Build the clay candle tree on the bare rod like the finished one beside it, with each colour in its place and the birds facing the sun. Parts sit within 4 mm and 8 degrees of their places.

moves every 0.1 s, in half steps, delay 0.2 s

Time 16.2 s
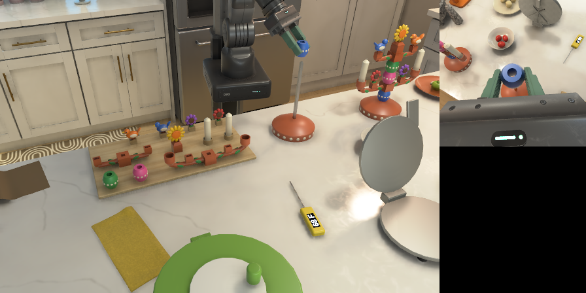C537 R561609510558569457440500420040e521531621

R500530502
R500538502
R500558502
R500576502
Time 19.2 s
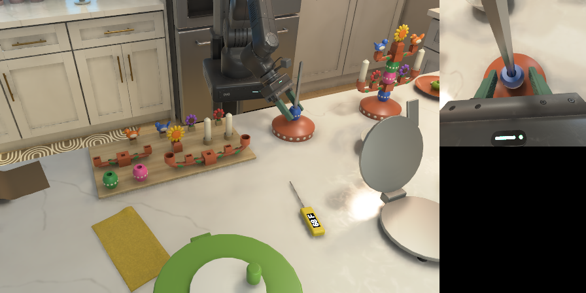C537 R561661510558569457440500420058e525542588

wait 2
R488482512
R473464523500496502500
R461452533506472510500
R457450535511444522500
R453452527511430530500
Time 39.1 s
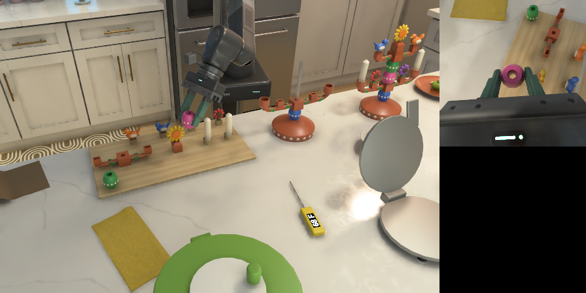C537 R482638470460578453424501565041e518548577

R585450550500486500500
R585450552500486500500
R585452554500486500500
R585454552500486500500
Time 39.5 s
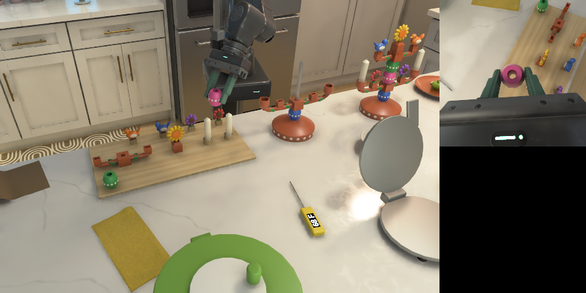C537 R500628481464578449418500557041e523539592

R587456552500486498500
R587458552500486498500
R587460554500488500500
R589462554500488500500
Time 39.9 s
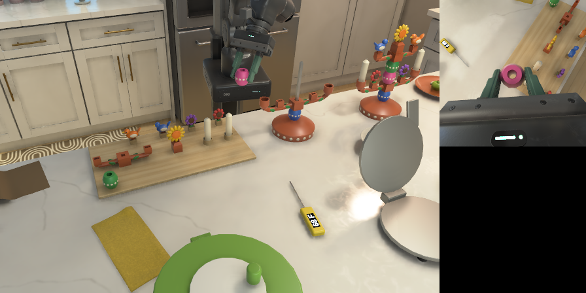C537 R519618492470578445413501548041e526534607

R589464554502488500500
R589466554502488498500
R591472554500490498500
R591478556500492500500
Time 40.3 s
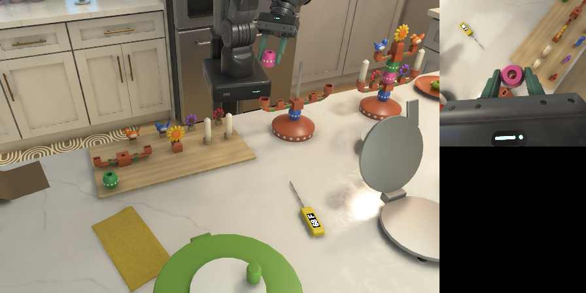C537 R538610504475579443409500541041e527532619

R589484558
R585490556
R567498546
R545502533
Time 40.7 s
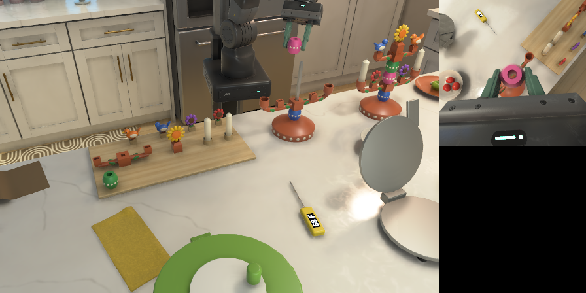C537 R557607517477578442407500537041e527531625

R522502517
hold
R500500500
hold
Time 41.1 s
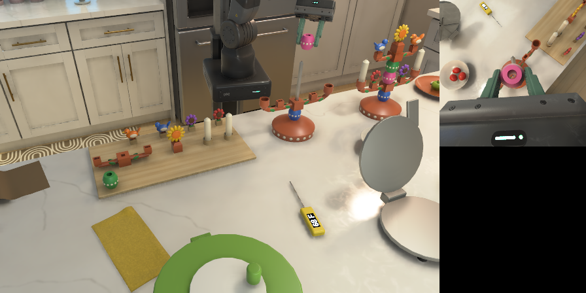C537 R564607521477579443407500537041e528531626

hold
hold
R498500500
R496500498
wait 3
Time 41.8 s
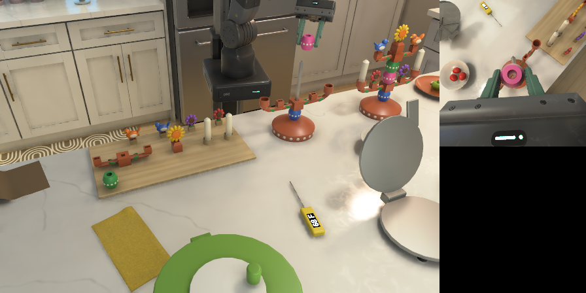C537 R563607521477579443407500537041e528531625

R490500484
R483500466
R481502456
R483502460
R487508470
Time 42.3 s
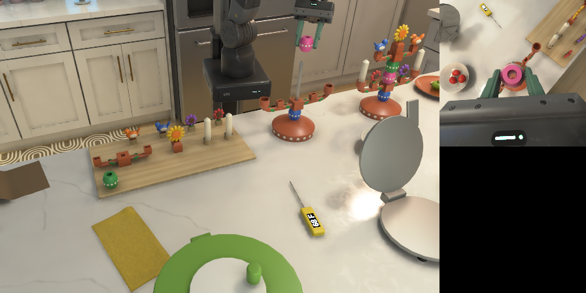C537 R561608516477579443407500537041e530531622

R490514484
R494518494498498500500
R496522500
R498522502
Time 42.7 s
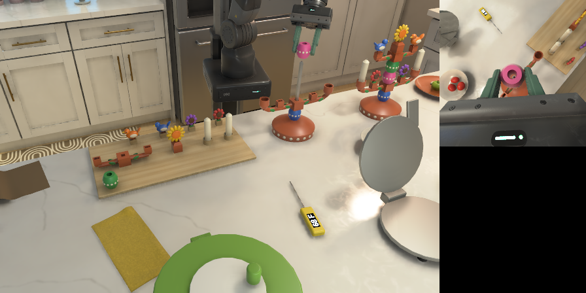C537 R559610510477579442407500537041e532532618

R500526502
R500540502
R498556502
R498570502
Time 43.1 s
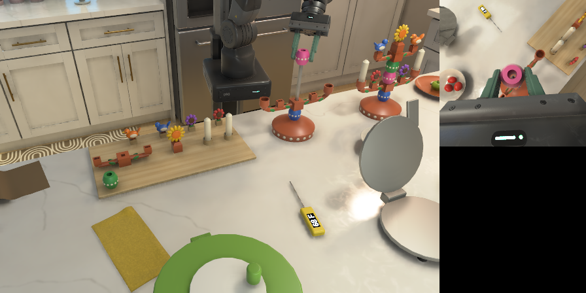C537 R559616510478578442407500537041e533533616

R500576502
R500578502
R500576502
R498564502
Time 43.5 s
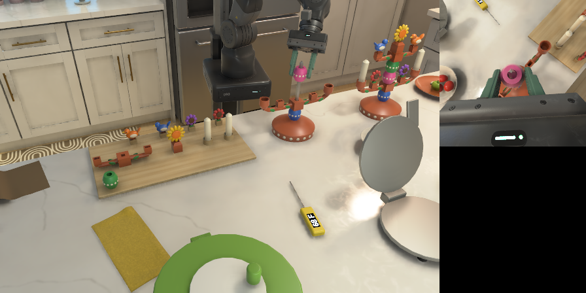C537 R559632510477578442407500537041e538535609

R498548502
R498524502
hold
R498498502
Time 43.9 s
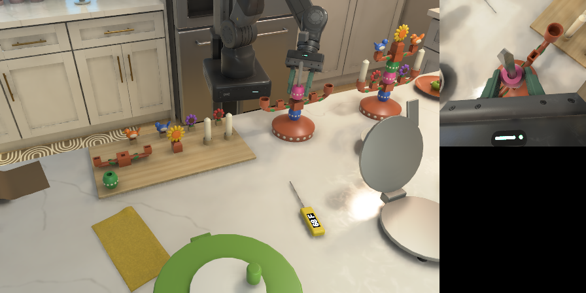C537 R559645510477578442407500537041e541538603

hold
R498498502502500500517
hold
hold
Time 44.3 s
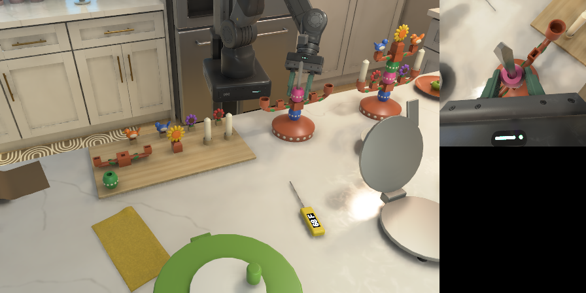C537 R559645510478579442407500537041e541538603

hold
hold
hold
hold
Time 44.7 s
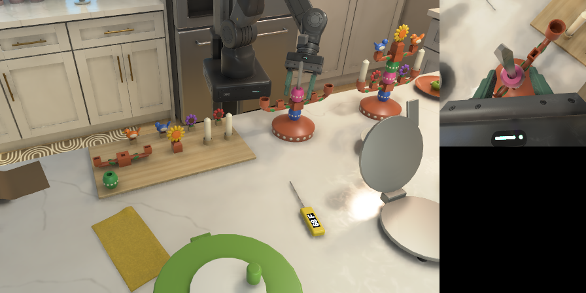C537 R559645510478579443407500537058e541538603

hold
R506480514
R509460530
R509446544
R501444550
R483454546
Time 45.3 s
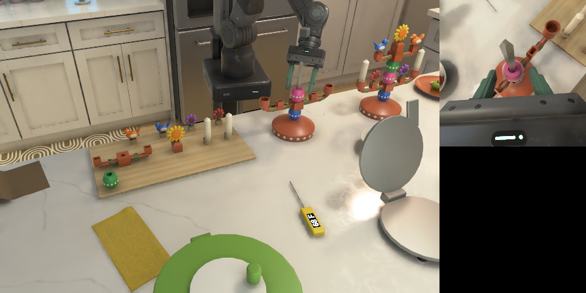C537 R560638515478579443407500536058e538535611

R461470537
R434488518
R412504500
R400514482500502500500
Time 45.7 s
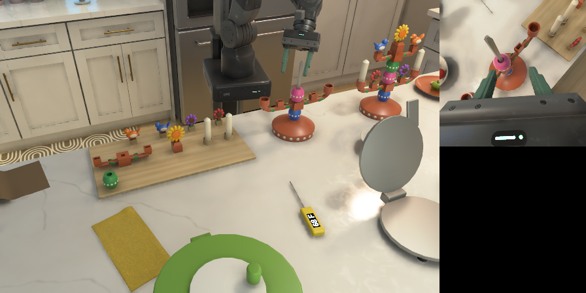C537 R553631523478579443407500536058e530531621

R399520468
R401520458498504500500
R403520452498504500500
R405520446500504500500
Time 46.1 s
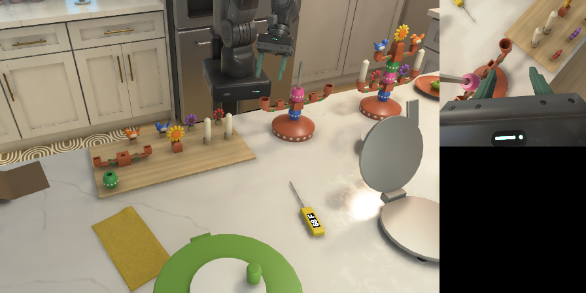C537 R531635516477579443407501538058e526532618

R407518442500506502503
R409516440500506502500
R411514438500506500505
R411512436
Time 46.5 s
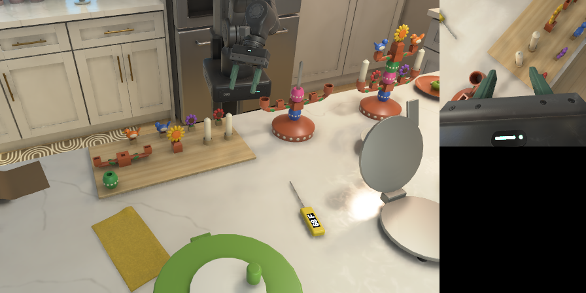C537 R511639504475579444409500541058e523534606

R412512434498504502500
R414514432498506502500
R416514432500506500504
R416512430500506500500
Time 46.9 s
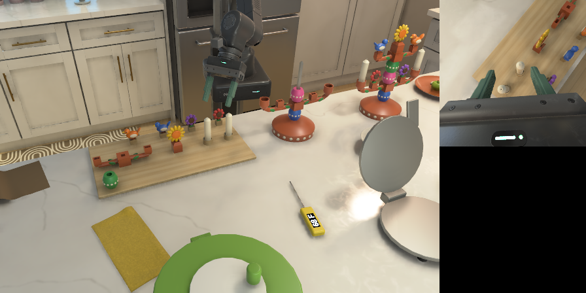C537 R492642489473579445410500544063e518539592

R416512432
R416512432500504502500
R416512432498504502503
R418514434
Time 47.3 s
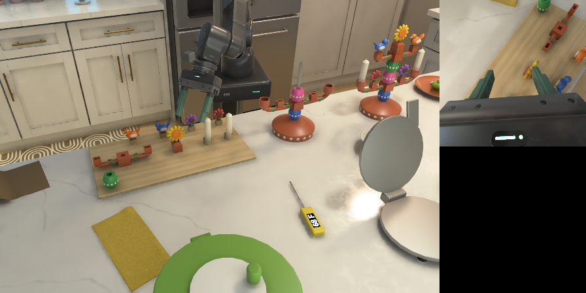C537 R473646474471579446412500547067e512547578

R418516434
R418518434
R417520436
R417522438
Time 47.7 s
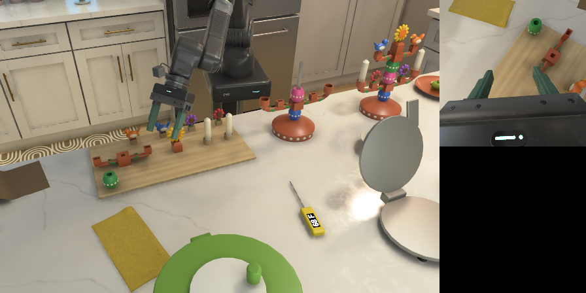C537 R455650459471579446412500548070e503558565

R415524438
R415526442
R421526446
R437522459
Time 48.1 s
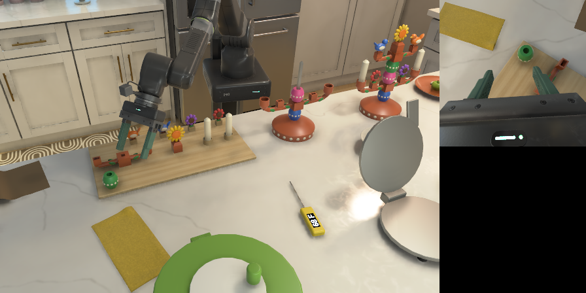C537 R436656445471579446412500548070e493574553

R457516473
R480506488
hold
hold
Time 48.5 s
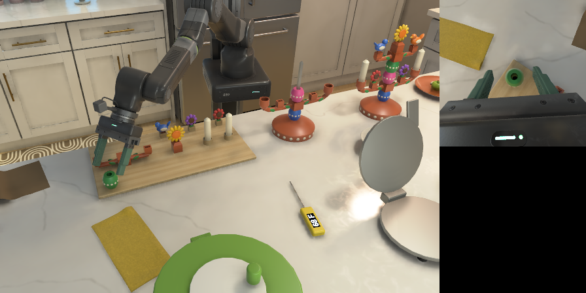C537 R426660438471579446412500548070e487586547

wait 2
R502496502
R504496504
hold
R502496502
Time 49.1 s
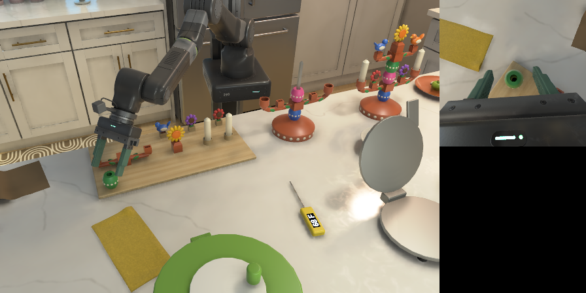C537 R426660438471579446412500548070e487586547

hold
hold
R502520502500500500488
R500544502
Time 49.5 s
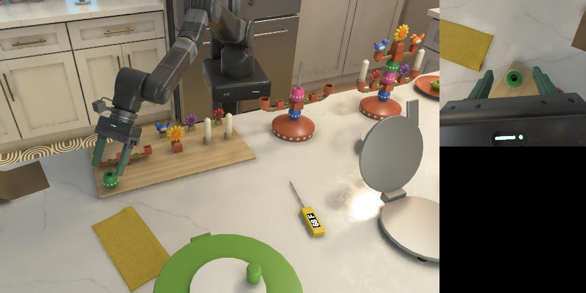C537 R426660438471579446412500548070e487586547

R500552502
R500542502
R502524502
hold
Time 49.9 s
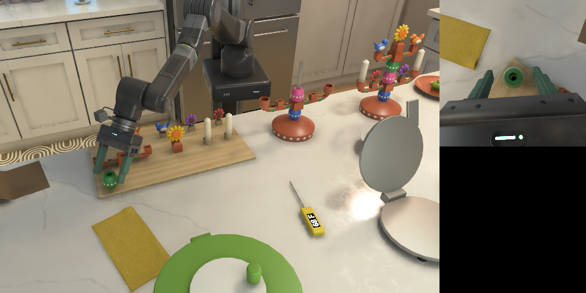C537 R426669438471579446412500548058e486590545

hold
R502498504500500500460
R502498502500500500460
R502498502500500500460
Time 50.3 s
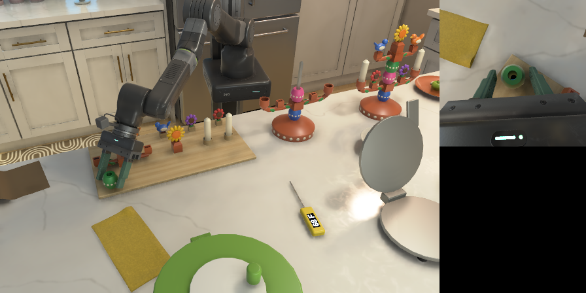C537 R426671438471579446412500548048e486591545

hold
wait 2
R504486504
R508472508
R526460519
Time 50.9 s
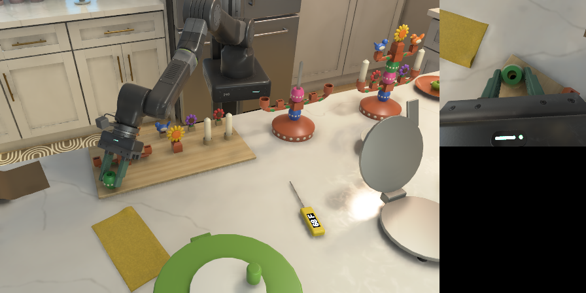C537 R426671438471579446412500548040e486590545

R547456531
R569450544
R583446550
R587446554
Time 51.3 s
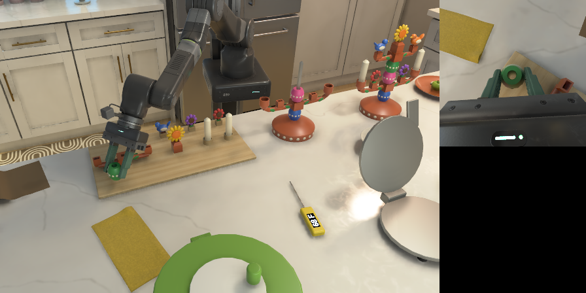C537 R433663442471579446412500548040e492577551

R587448554
R587448554502498500500
R587448554
R587450556500496500500
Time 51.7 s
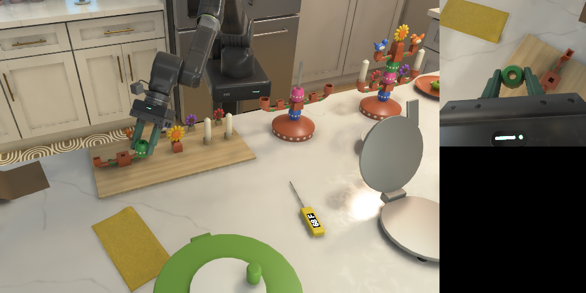C537 R451652454471579446412500548040e502561562

R587452556
R589452554500498498500
R589452554502498498500
R589452554502496500500
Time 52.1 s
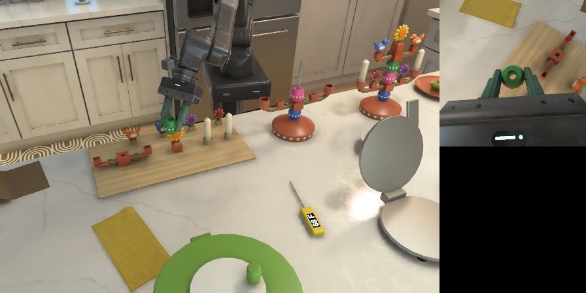C537 R470641466472579445411500546040e512548576

R589452554500496500500
R589454554
R589454554500498498500
R589456554500496500500
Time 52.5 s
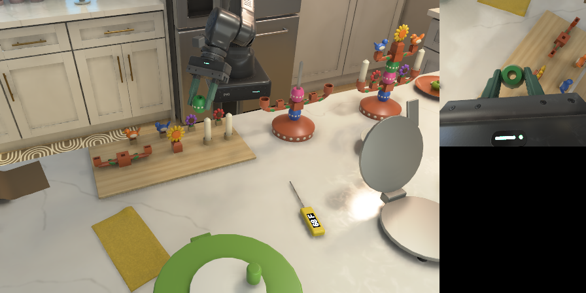C537 R489631477473579445410500544040e519540591

R591456554502496500500
R591458552502496500500
R591460554500496498500
R591460554
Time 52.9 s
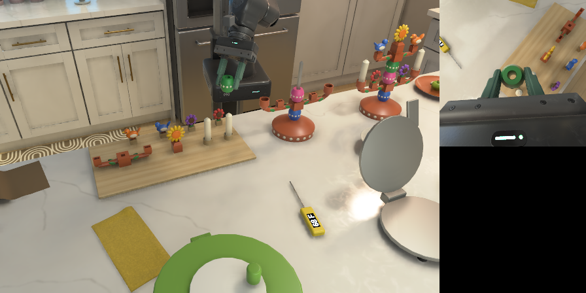C537 R509621489474579444409500542040e524534605

R591460554500498498500
R593464554500496500500
R593468554
R593470554502498500500
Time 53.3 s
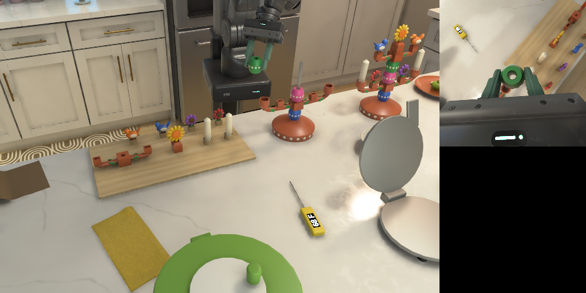C537 R529613500476579443408501540040e526532618

R595474554502496498500
R595482554
R591490554
R575498544
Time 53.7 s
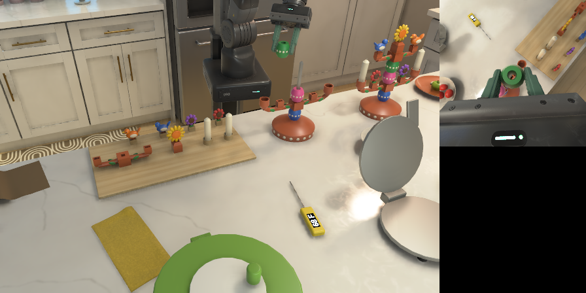C537 R549607512477579443407500538040e526531624

R551504529
R526504515
hold
R500500500500498500500
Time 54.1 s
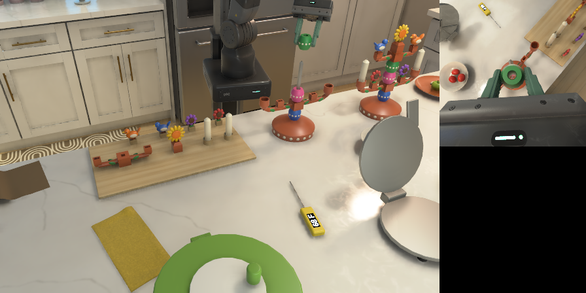C537 R563607521477579443407500538040e528531625

hold
R498498498
R490498484
R485500468
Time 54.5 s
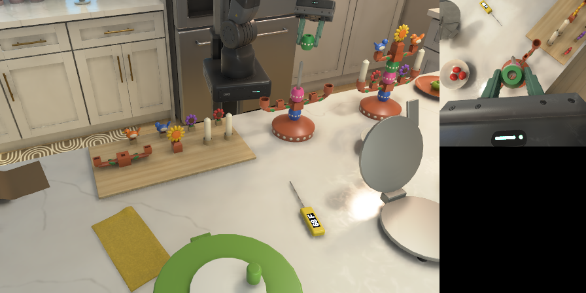C537 R564607521478579443407500537040e528531625

R481502458
R481504458
R485508468
R490514482
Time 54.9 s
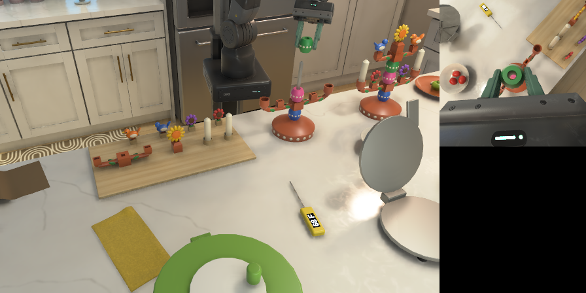C537 R561608514478579443407500537040e530532621

R496516492
R498520500
R498522502
R498524502
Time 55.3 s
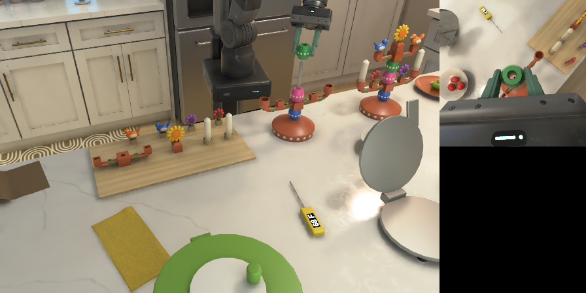C537 R559611509478579443407500537040e532532618

R498538502
R500554502
R500566502
R500570502
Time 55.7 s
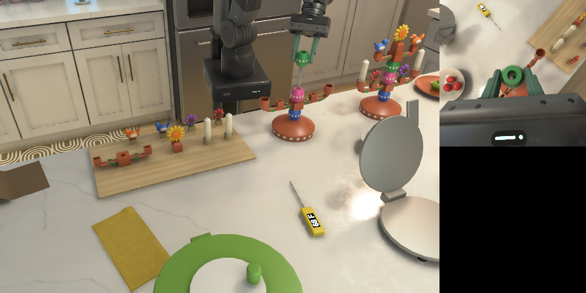C537 R559619510477579443407500537040e534533615

R500562502
R500548502
R500524502
R500506502
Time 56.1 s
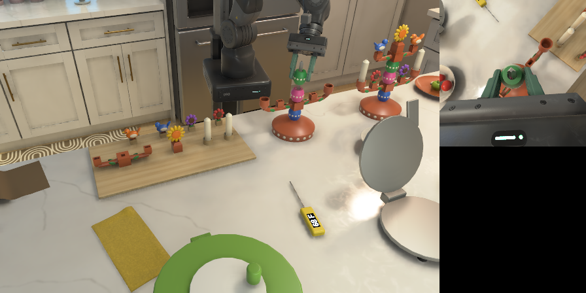C537 R559633510477579443407500537040e538535609

hold
hold
R500498502500500500518
hold
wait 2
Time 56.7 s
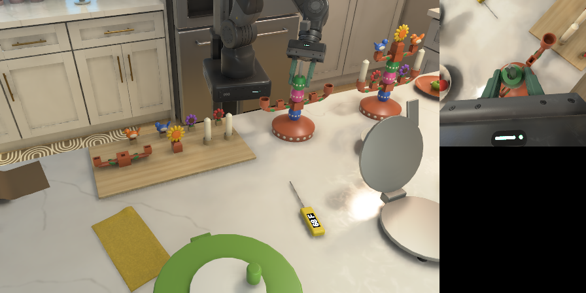C537 R559635510477579443407500537040e538535609

hold
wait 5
R496500502
hold
R496500500
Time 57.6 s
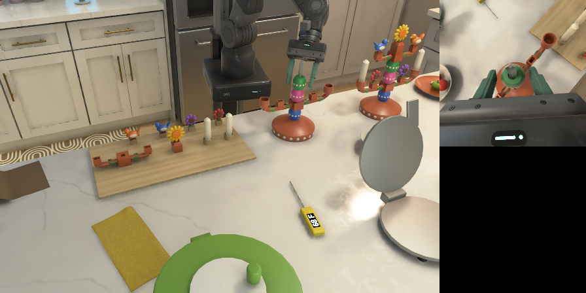C537 R559635510477579443407500537058e538535609

hold
hold
R504482514
R507466526
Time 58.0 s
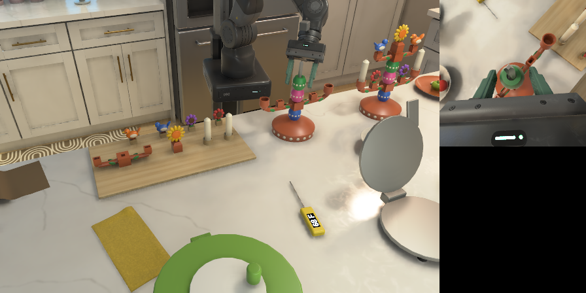C537 R559635509477579443407500537058e538535608

R505462532
R499468532
R485474538504504498500
R465482547506508496500
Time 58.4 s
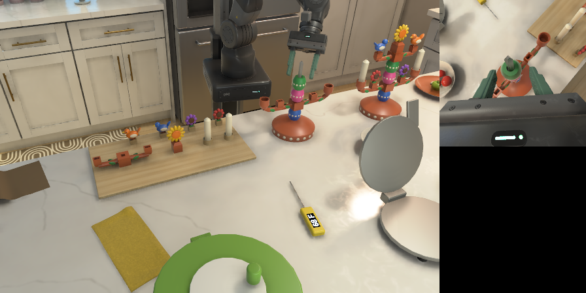C537 R560628515478579443407500537058e534533616

R441492555512514494500
R423504554516522492497
R411518540520530488500
R403530524524534487500
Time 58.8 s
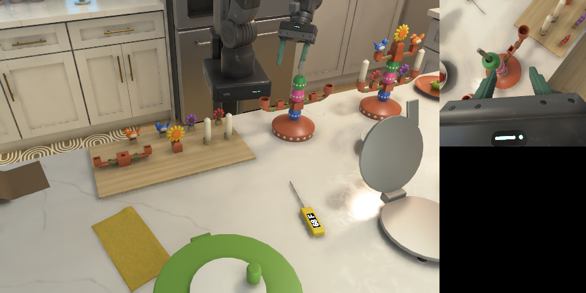C537 R548626526476584452411501546058e527531624

R404540504524536485500
R410546488524536483490
R417548476522538481500
R419550470521538478500
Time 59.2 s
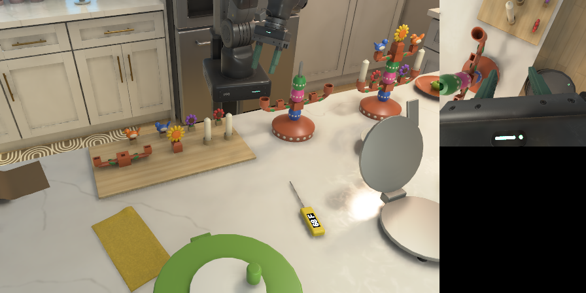C537 R528634528477594474426501568045e525531619

R421552468519536478500
R423552466517534478500
R427552466513530478500
R429550470510526482497
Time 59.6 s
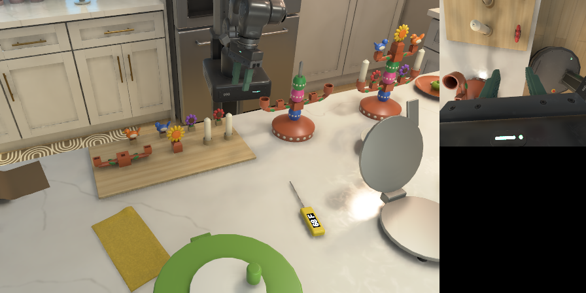C537 R511646521489599493448500585045e523536601

R442540481506520488500
R460526489502512492500
R480512498500506496500
R494502500
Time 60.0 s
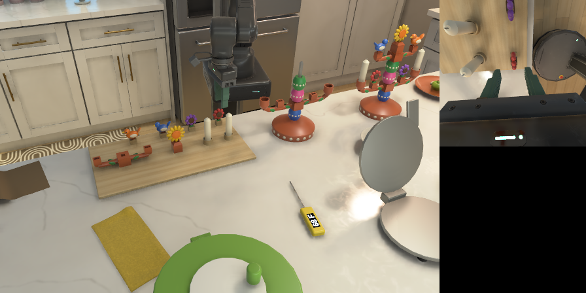C537 R499655515500600500461500592042e517541588

hold
hold
hold
hold
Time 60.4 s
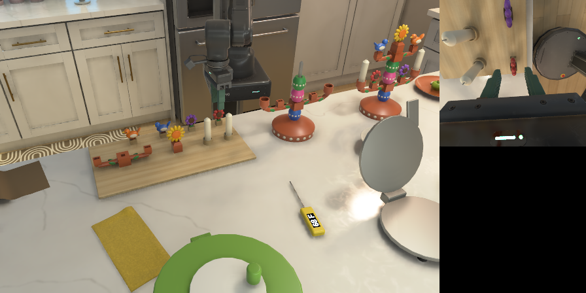C537 R498655515500600500462500593042e516541588

hold
hold
R504498502
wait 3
R500522506500500500488
